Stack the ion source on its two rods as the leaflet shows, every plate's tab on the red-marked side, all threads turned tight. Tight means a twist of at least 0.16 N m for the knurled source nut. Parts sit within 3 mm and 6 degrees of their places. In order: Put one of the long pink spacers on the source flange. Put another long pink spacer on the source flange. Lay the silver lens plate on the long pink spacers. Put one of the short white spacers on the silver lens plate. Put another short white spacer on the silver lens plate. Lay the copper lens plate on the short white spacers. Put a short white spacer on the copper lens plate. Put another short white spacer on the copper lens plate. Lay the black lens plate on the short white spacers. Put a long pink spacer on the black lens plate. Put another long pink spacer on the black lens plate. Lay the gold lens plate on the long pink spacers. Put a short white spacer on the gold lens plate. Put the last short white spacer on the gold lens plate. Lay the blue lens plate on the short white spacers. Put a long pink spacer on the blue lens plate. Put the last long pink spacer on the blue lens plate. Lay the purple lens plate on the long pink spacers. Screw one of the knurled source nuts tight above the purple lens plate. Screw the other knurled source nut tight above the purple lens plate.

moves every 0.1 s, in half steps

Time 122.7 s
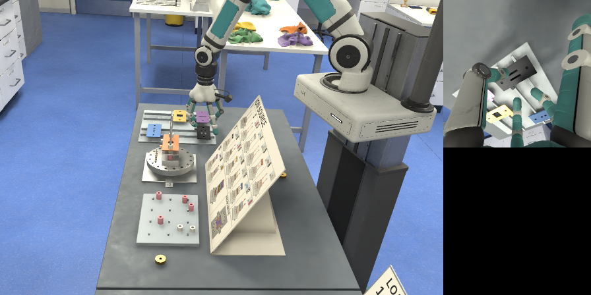C530 R496681611500600500400500491056t500464646i612463629m521529646r479529646l389464631e544529591

R505532490500506500500
R502536494500506500500
R502532498500504500500l499500499
R502522498
R502512500
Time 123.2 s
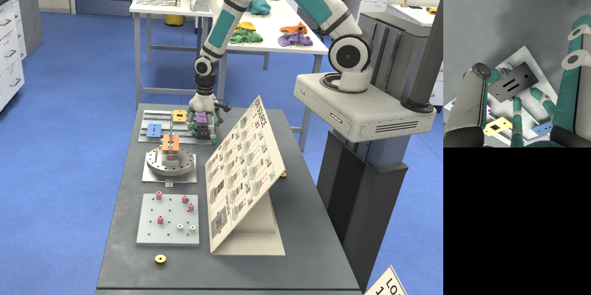C530 R497689609500600500400500494056t500464646i612463629m521529646r479529646l388464630e539535592

hold
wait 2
Rt500503500m498498500r502497500
Rt500504500m497496500r502496500
Rt500504500r502496500
Rt500504500m498496500r503496500
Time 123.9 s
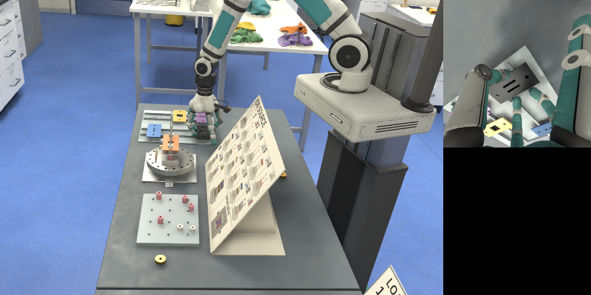C530 R497689610500600500400500494049t500468646i612463629m519526646r481526646l388464630e539535592

Rt500504500m497496500r503496500
Rt500504500
Rt500504500m499498500r501498500
Rt500504500m501500500r499500500
Rt500503499m498496499r502497499l499499499
Rt500509496i497501502m495492496r506492496l502500501
Rt500514492i494502505m491487493r509487493l505501504
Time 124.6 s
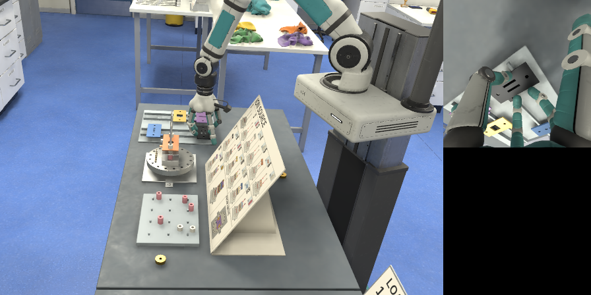C530 R497689610500600500400500494042t500472647i612464630m517524647r483524647l389464631e539535592

Rt500516492i494502505m491487493r509487493l506502506
Ri494502505l506502505
Ri494502505l506502505
Ri494502505l506502505
Ri494502504l503501502
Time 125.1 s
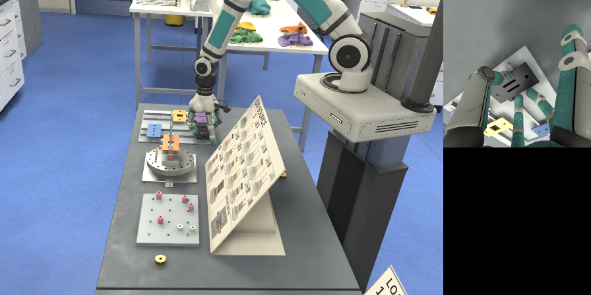C530 R497689610500600500400500494039t500472646i603466637m513524646r487524646l399467639e539535592

Ri494502504
Ri494502504
Ri494502504l502501501
Rl503501502
hold
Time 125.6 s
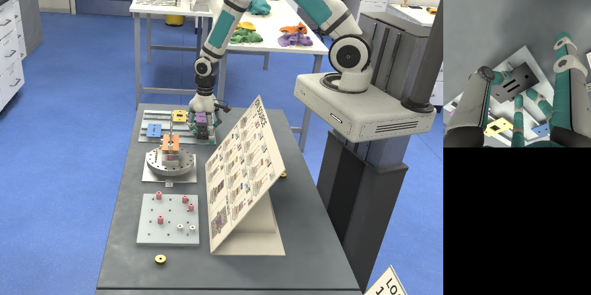C530 R497689610500600500400500494039t500472646i594469643m513524646r487524646l402468641e539535592

Rl504501502
hold
R502490498
R502472498i501500499l503501501
R502446498
R500420494l503501502
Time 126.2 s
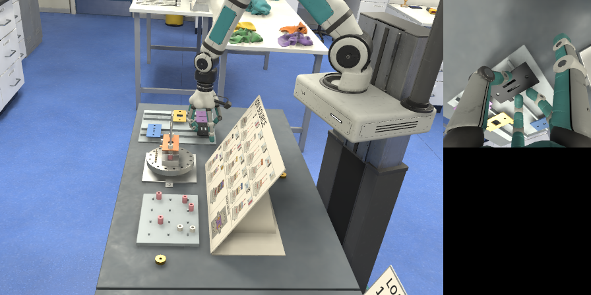C530 R496683609500600500400500494039t500472646i593470644m513524646r487524646l408470644e542531591

R495406484i498501501l503501501
R490404471
R484410459500500500500
R477416447
R472426436
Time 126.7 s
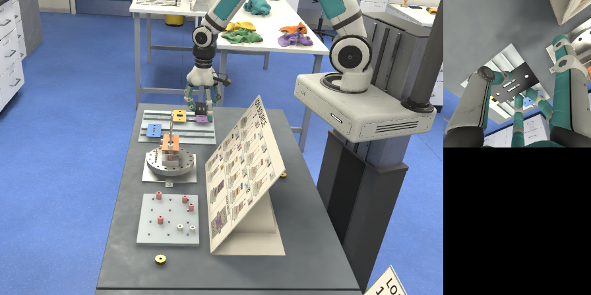C530 R494661602500600500400500494039t500472646i592470644m513524646r487524646l411471645e555518581

R468436428
R467444422
R465450418
R463458416
R463464414
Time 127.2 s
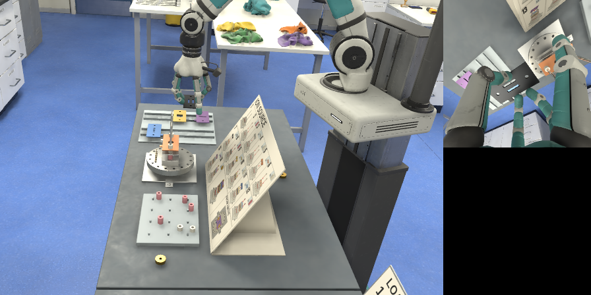C530 R483645579500600500400500495039t500472646i592470644m513524646r487524646l411471645e559514571

R461472411
R461478409
R463486414
R469494424
R477504445
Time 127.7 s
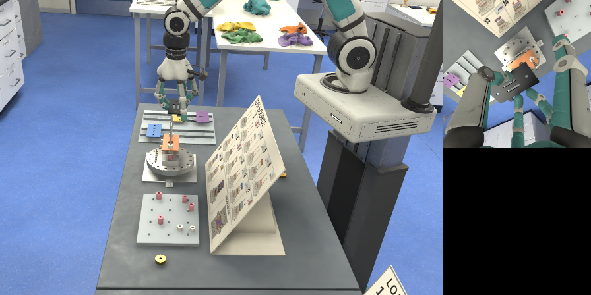C530 R473640555500600501400500495039t500472646i592470644m513524646r487524646l411471645e555517563

R488514469
R495516490
R500510498
hold
hold
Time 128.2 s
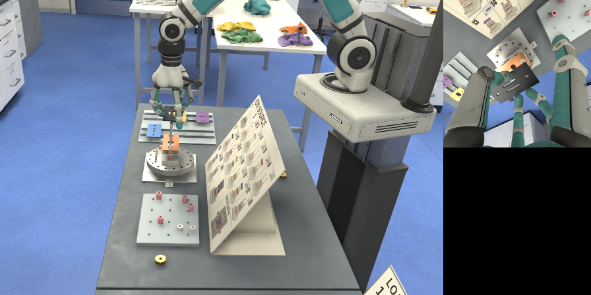C530 R471643551500600500400500494039t500472646i592470644m513524646r487524646l411471645e552519561

hold
R502500502
R502504502
R502506502
R502508502
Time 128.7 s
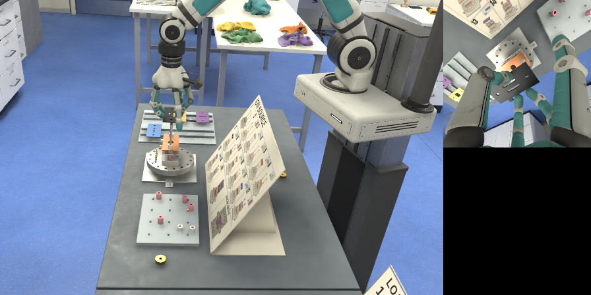C530 R471644551500600500400500494039t500472646i592470644m513524646r487524646l411471645e552519561

R502508502
R502510502
R502508502
R502504502
R502502502
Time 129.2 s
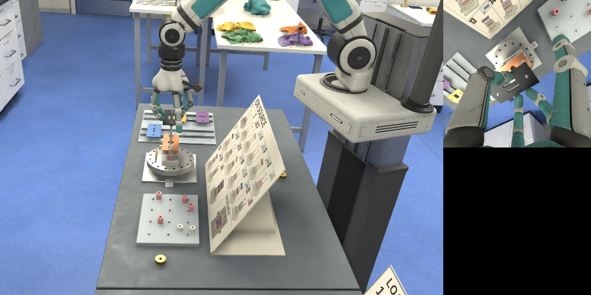C530 R471646551500600500400500494039t500472646i592470644m513524646r487524646l411471645e551520561

hold
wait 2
R502500500
R502506500
R502510500
R502510502
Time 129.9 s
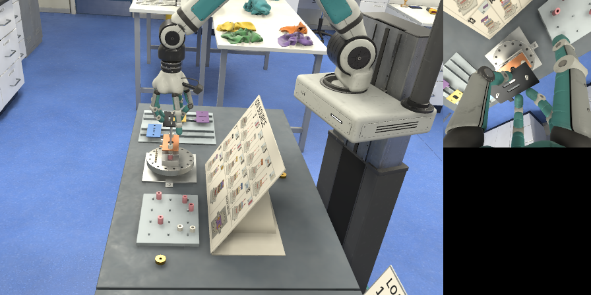C530 R471648551500600500400500494039t500472646i592470644m513524646r487524646l411471645e550521561

R500506502
R498502502
hold
R502498504
R506498502
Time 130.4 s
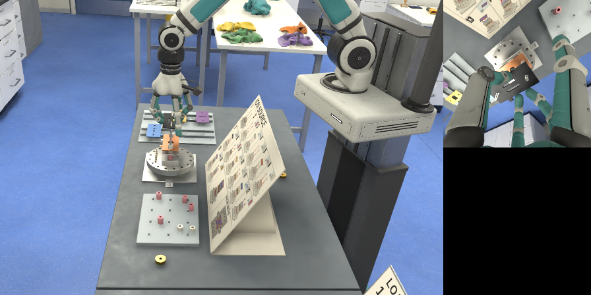C530 R471649551500600500400500494038t500471646i592470644m512524646r488524646l411471645e549521561

R508498500
hold
R502500498
R500502498
R500504502
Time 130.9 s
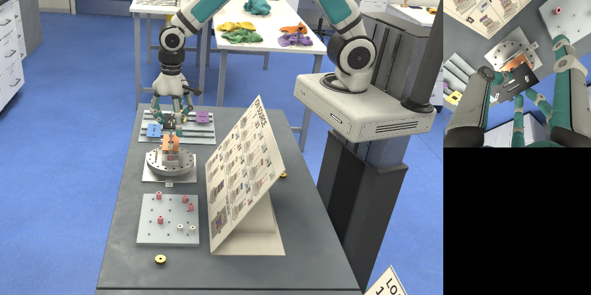C530 R471650551500600500400500494038t500471646i592470644m512524646r488524646l411471645e549521560

hold
hold
hold
R502512502
R502526502
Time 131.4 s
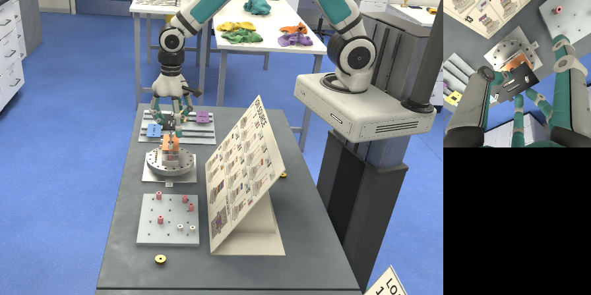C530 R471651551500600500400500494038t500471646i592470644m512524646r488524646l411471645e548522560

R502534500
R502534500
R502536502
R502536502
R502532502
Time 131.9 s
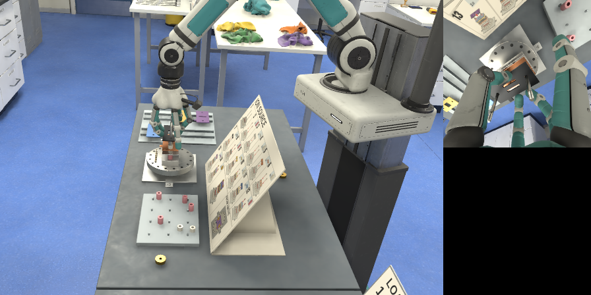C530 R471661551500600500400500494038t500471646i592470644m512524646r488524646l411471645e543526560

R502526500t500516492i499500500
R502514500t500510495i505498497m498492497r502492497l494498497
Rt500500498i513496492m504500499r496500499l487496493
Rt500493500i516495490m508506501r492506501l482495489
Rt500492500i514495490m510507501r490507501
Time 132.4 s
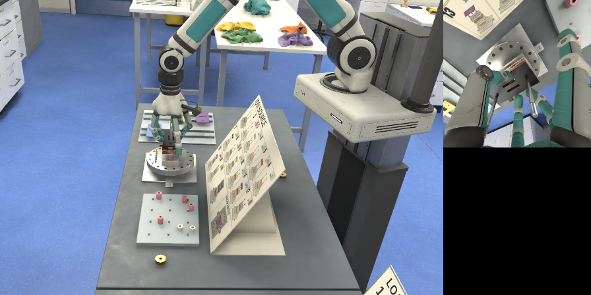C530 R471665551500600500400500494041t500470645i602467638m515524645r485524645l400467639e541528560

R502498502t500492501i510497492l489496491
Rt500497501l492497493
Rm501501500r499501500
Ri503499497
Ri503499497
hold
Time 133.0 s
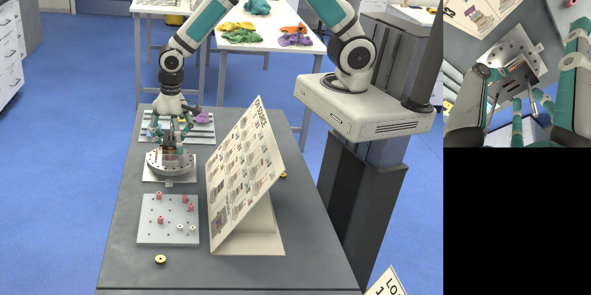C530 R471665551500600500400500494058t500463647i611464631m522530647r478530647l388463629e541528560

hold
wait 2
R502478502t500504500i502499498m498497500r502497500
R502452502t500508500m496494500r504494500
R502424500t500511500m494492500r506492500
R502408500t500511500m493491500r507491500
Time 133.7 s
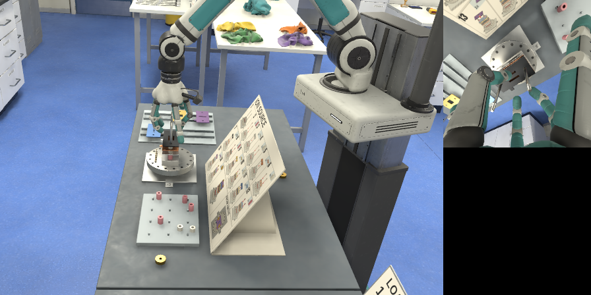C530 R471653551500600500400500494043t500472647i612464630m518524647r482524647l388463629e546524560

R502412496500502500500t500506500m493490500r507490500
R501430490500506500500t500506500m497496500r503496500
R500464468500516498500t500504500m497495500r503495500
R497496446500530498500t500506498m498497498r502497498l501500501
R497528426500544500500t500502500m499498500r501498500l499500500
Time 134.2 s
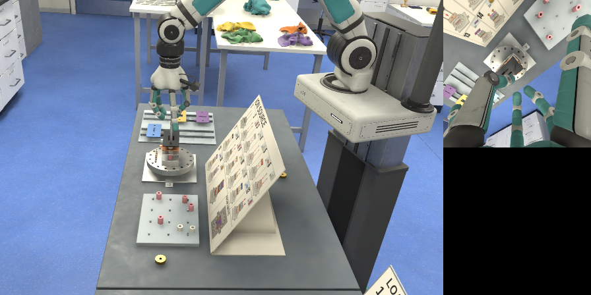C530 R471643542500600500401500511023t500481646i612464630m512516646r488516646l388463629e552519558

R499548416500552500500m499499500r501499500
R499560414500556500500
R497566418498558502500
R499572422498558502500
R500576428498558500500
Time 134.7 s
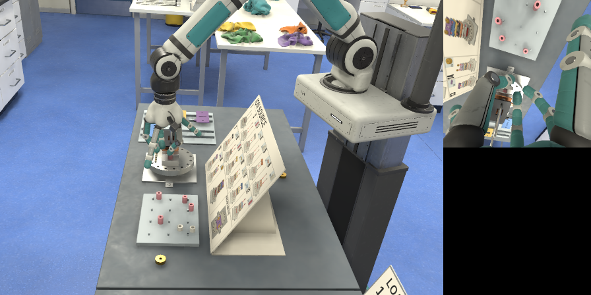C530 R470661520500600500420500560023t500481647i612464630m511516647r489516647l387463629e543529546

R498578434498554500500
R497576446500546502500
R500562466500528502500
R503546486
R500524498498502502500
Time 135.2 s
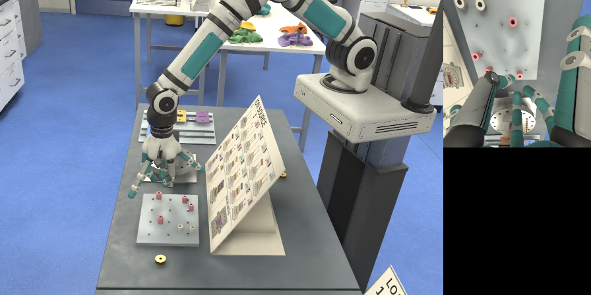C530 R470678509500600501439500580023t500481647i612464630m511516647r489516647l387463629e535541538

R502508502
R502500504
hold
hold
hold
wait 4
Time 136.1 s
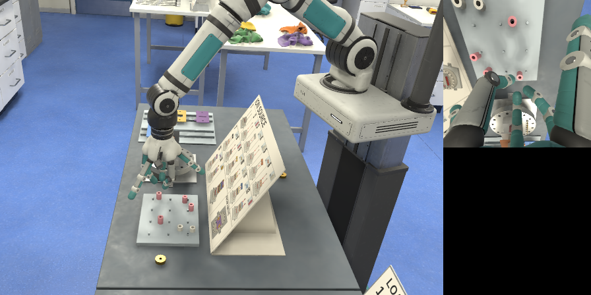C530 R470678509500600500440500580023t500481647i612464630m511516647r489516647l387463629e535542537

R496510504500498500500
R494522504
R494532504500496500500
R494534502500494500500
R498532502
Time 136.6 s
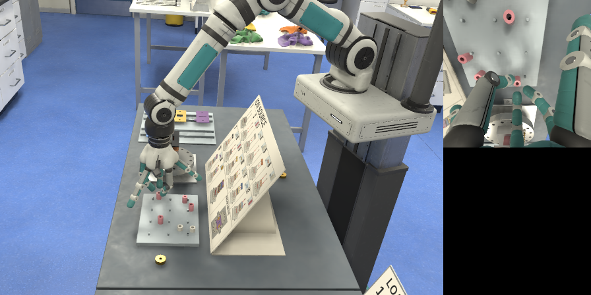C530 R468686509500600501437500578023t500481647i612464630m511516647r489516647l387463629e532547537

R500524502
R502510502
hold
hold
hold
Rt500503500m499498500r501498500
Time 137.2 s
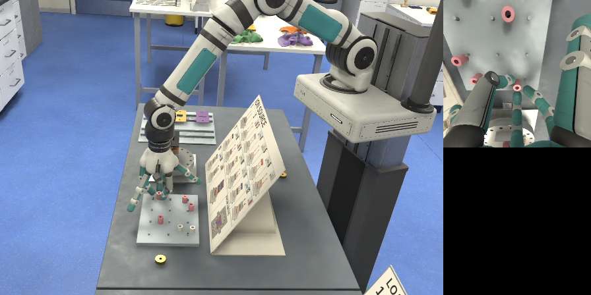C530 R468688509500600500437500578023t500481647i612464630m511516647r489516647l387463629e531549536

Rt500506500m497496500r503496500
Rm497496500r503496500
Rt500506500m497496500r503496500
Rt500506500m497495500r503495500
Rt500501500m498497500r502497500
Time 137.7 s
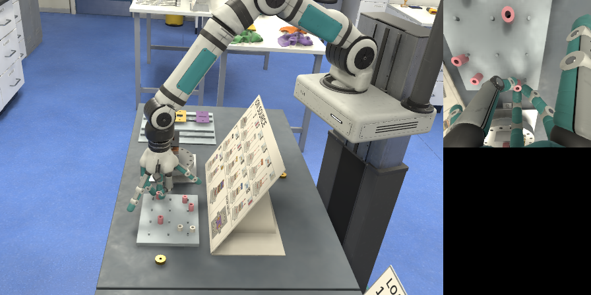C530 R468688509500600500437500578012t500487648i612464630m508512648r491512648l387463629e531549536

Rt500504497m498497498r502497498l501500501
Rt500508494i498501502m496495495r504495495l504501504
Rt500511493i494502505m495494494r505494494l506502505
R500500502i492503507l507502506
R502496502t500508495i492503507m495494496l506502505
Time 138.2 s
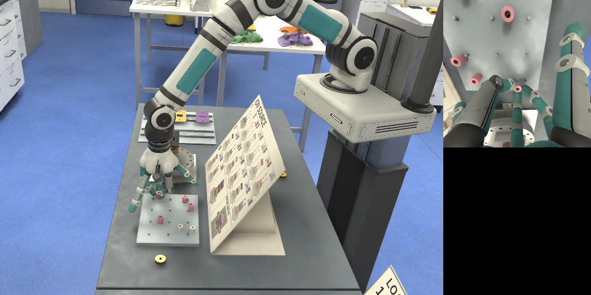C530 R468688509500600501437500578010t500489646i604466637m508511646r492511646l393465634e531549536

R502480502t500508496i495501504r504493496l506502505
R502458504i497501502l506502505
R501434512498492500500l506502504
R503418522498484500500
R506414536500476500500
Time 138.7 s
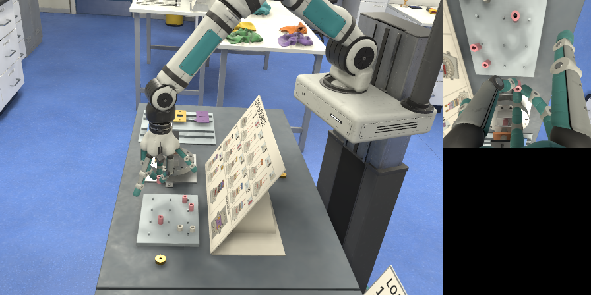C530 R468676511500600500433500574010t500488647i598468641m508511646r492511646l401468640e535541539

R509416549500468500500i502499499l504501503
R509420557500466500500l506502503
R508424561500466498500l505501503
R508426565502466498500l501500500
R510430569502466500500m494495496r505494496l502501501
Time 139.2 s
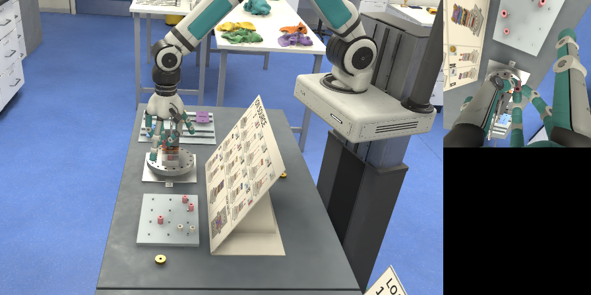C530 R470653528500600500412500547010t500488647i599468640m508511646r492511646l406469643e545526549

R512432571500466500500
R512436571500468498500
R510448565500476498500
R509466555502484500500
R506488534
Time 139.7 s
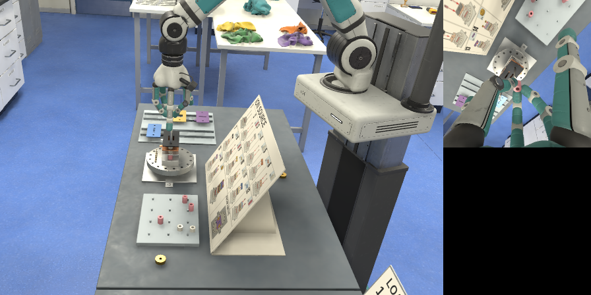C530 R473640544499600500403499526010t500488647i600468640m508511646r492511646l408470644e554518558

R503506516
R502512506
hold
R502500502500500500500
hold
R502500502
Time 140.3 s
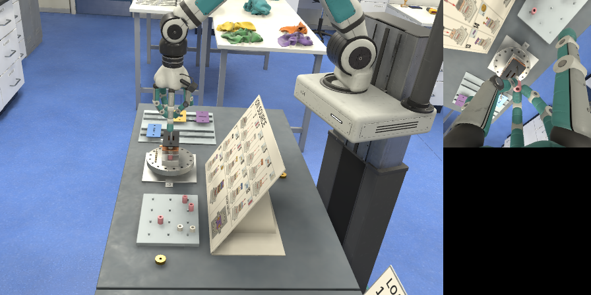C530 R473642545500600500403500526010t500488647i600468640m508511646r492511646l408470644e554518559

hold
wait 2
Rt500512493m492492494r506491494l501500500
R504502500t500513492m492491493r507490494
R504506500l501500500
R502508502m492490493l502501501
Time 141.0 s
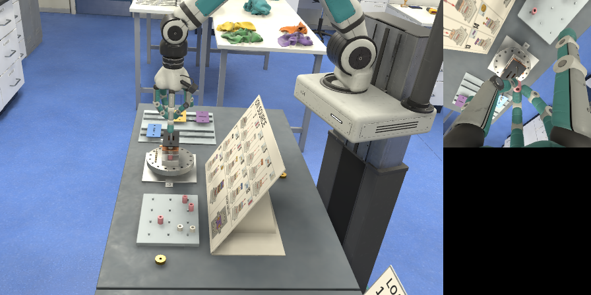C530 R473643545500600500403500526010t500489646i600468640m508511646r492511646l409470644e553518558

R502510502i499500500
R502510502r508490493
R502510502i499501501m491491493
R502508502i496502502
R502508502
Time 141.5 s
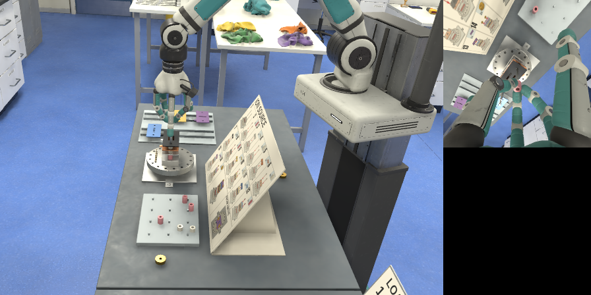C530 R473646545500600500403500526010t500489646i598468641m508511646r492511646l411471645e552519558

R502510500i499500501
R500510500i497501501
R500510502
R502506502i502499498
R502502502
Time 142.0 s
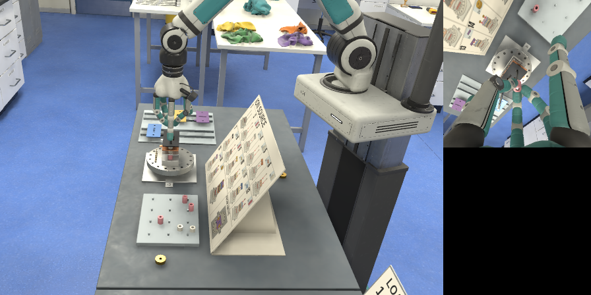C530 R473649545500600500403500526010t500489646i590471646m508511646r492511646l411471645e550521558

hold
hold
R502514502
R502532502
R502546502
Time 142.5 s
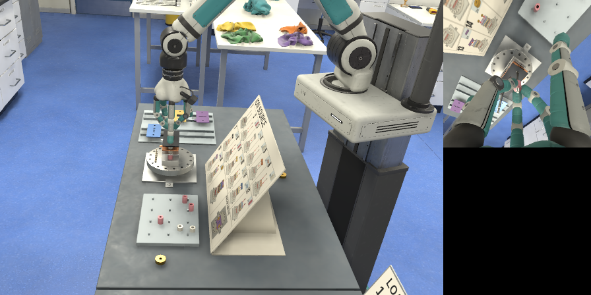C530 R473652545500600500403500526009t500489646i594469644m508511646r492511646l411471645e548522558

R502550502
R502544502
R502534502t500509495i504499497m493493495r506492495
R502518502t500503498i502500499m498498498r502497498
Rt500499500i501500500m500501500r500501500
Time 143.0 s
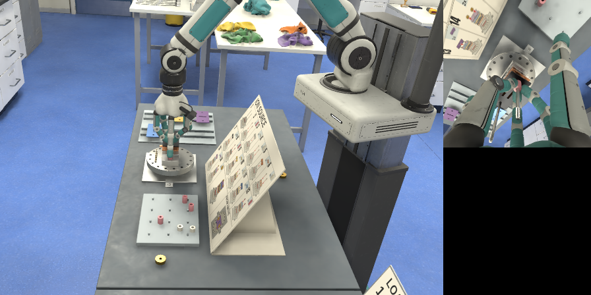C530 R473663545500600500403500526010t500488646i594470644m508511646r492511646l411471645e543527557

Rm500501500
Rm500501500r499501500
Rt500499500m500501500
Rt500496500i504498497m502503500r498502500l494498497
Rt500493500i509497494m503505500r497504500l489496494
Ri510497493m503504500l485495491
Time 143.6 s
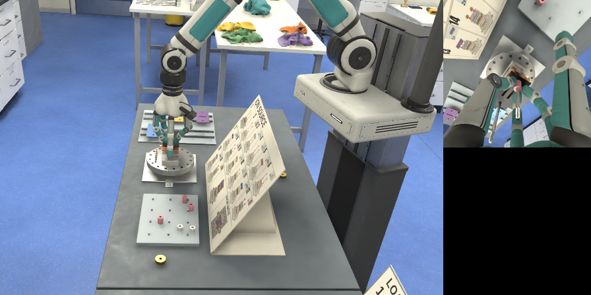C530 R473663545500600500403500526018t500484647i598468641m510514646r490514646l406470643e543527557

Rt500497500i509497493m501501500r499502500l487496491
Ri506498495l489496491
Rl491497492
Ri505498496l493498494
Ri510497491
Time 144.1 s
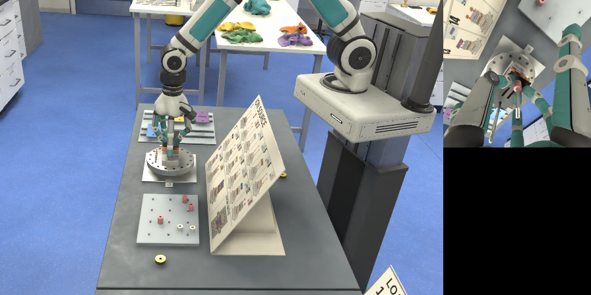C530 R473663545500600500403500526023t500480647i605466636m511516646r489516646l390464631e543527557

Ri508497492l498499498
R500496500l499499499
R502478500
R502456502i502499498
R502430502
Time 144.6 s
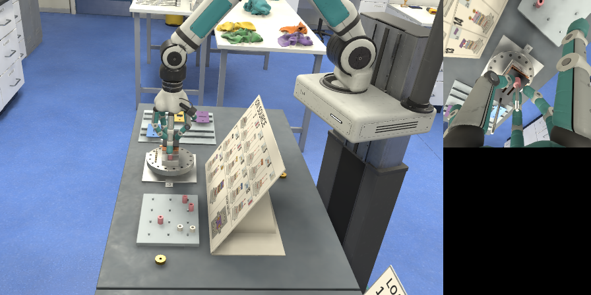C530 R473658545500600500403500526023t500480647i609464633m511516646r489516646l387463629e545524557

R502416502
R504420496i504499496
R507438488500498500500
R514470469500496498500
R521502449500492498500
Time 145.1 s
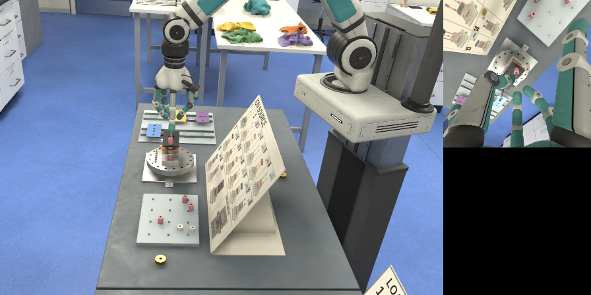C530 R475641542500600500403500524023t500480647i609464632m511516646r489516646l387463629e555518557

R526530431500490500500
R531550424498488500500
R535562426498488500500
R532568430500488500500
R530572432500486500500
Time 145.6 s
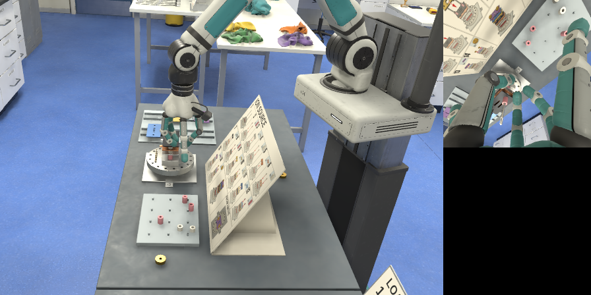C530 R482655522500600501401500514023t500480647i609464633m511516646r489516646l387463629e551522548

R528574436498486500500
R523576443498488500500
R519574455498492502500
R514560473498494502500
R509542489
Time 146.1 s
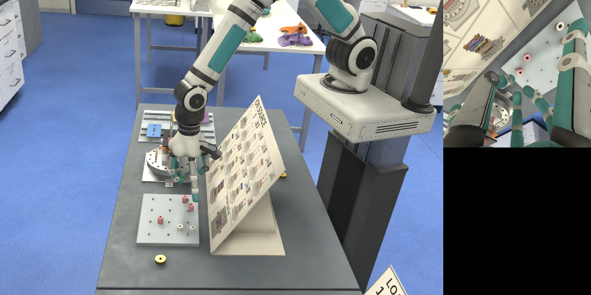C530 R488675508500600500400500504023t500480647i609464633m511516646r489516646l387463629e544532537

R504522498
R502508502
R500502504
hold
hold
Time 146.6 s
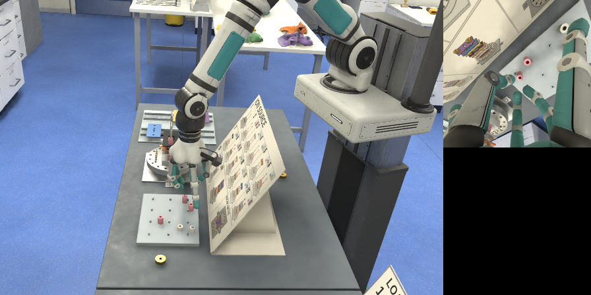C530 R488678508500600500400500504023t500480647i609464633m511516646r489516646l387463629e542534536

hold
R498508500
R496520496
R496532496
R498536500
R500532502
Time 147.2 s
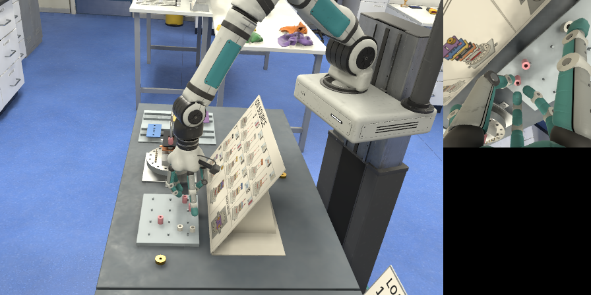C530 R487684507500600500400500504023t500480647i609464633m511516646r489516646l387463629e539539534

R500522502
R502510502
hold
R502498502
hold
Rt500502500m500499500r501499500
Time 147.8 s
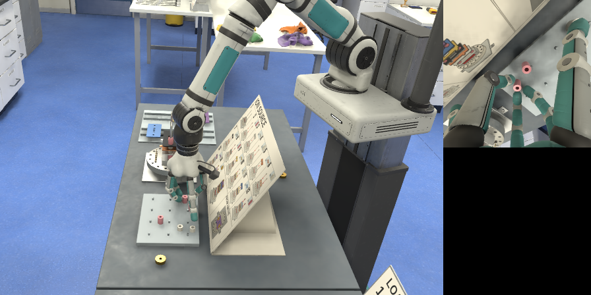C530 R487688507500600500400500504023t500480647i609464633m511516646r489516646l387463629e538541533

Rt500505500m498497500r502496500
Rt500505500
Rt500505500m497497500r503496500
Rt500505500m497496500r503496500
Rt500505500r503496500
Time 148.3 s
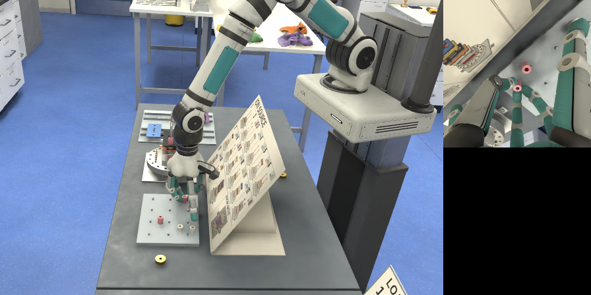C530 R487688507500600500400500504012t500487647i609464633m509512647r492512647l387463629e538541533

Rt500501500r501499500
Rt500504497i503499497m498498498r502497498l501501501
R502500502t500507495i501500499m497495496r504495496l504501503
Rt500510494i497501502m495494495r505493495l506502505
Rt500509495i495502504l506502505
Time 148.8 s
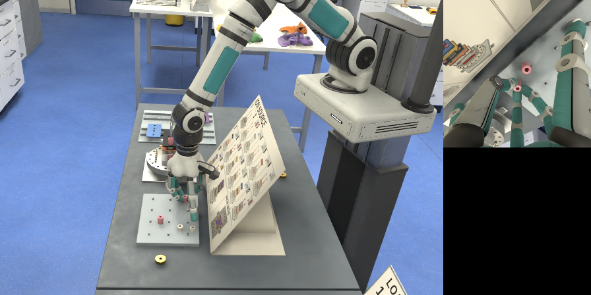C530 R487688507500600500400500504010t500488646i606466636m508511646r492511647l391464632e538541533

Ri495502504l506502505
R500494502i497501502l506502505
R500476502i499500501l506502504
R502454504l506502504
R502426508500496500500t500508496l506502504
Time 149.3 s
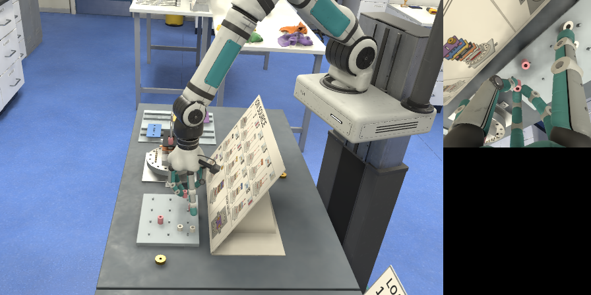C530 R487682507500600500400500504010t500488646i599468641m508511646r492510647l400467639e540538534

R497406516500492500500i501500499l506502504
R494398530500488498500l506502504
R489400543500484498500l506502504
R484408559500482500500l507502503
R482418571500482500500
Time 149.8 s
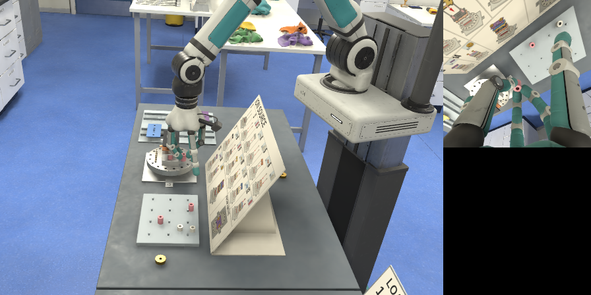C530 R484656517499600499400499490010t500488647i595469643m508511646r492510647l409470644e551523545

R481428583502482500500
R478438591502482500500
R476448595500482500500
R476456599500482498500
R476464603502482498500
